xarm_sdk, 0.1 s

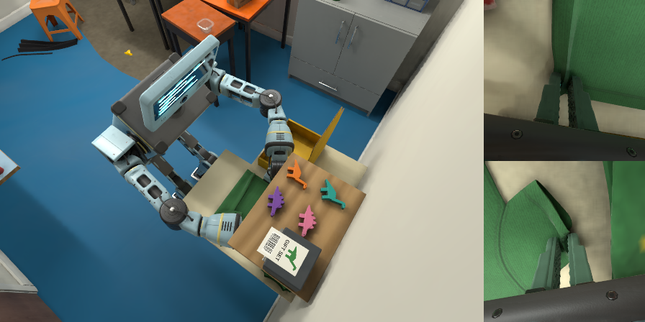R 704 -180 774, 1 1 -100, 100 -1 1, 11. L 620 62 775, 0 -1 -100, -100 0 0, 11. Base. Camera 801 -372 1936, -30 35 -89, 80 60 -3
right.set_servo_cartesian([703.9, -180.5, 774.5, 179.5, -0.6, 89.5])
right.set_gripper_position(81)
left.set_servo_cartesian([619.9, 62.0, 774.5, 180.0, -0.7, -89.8])
left.set_gripper_position(82)
base.move(0.0, 0.0, 0.0)

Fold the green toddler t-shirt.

right.set_servo_cartesian([701.8, -180.9, 771.4, 180.0, -0.8, 89.5])
right.set_gripper_position(58)
left.set_servo_cartesian([617.0, 62.9, 771.5, 180.0, -0.7, -89.8])
left.set_gripper_position(59)
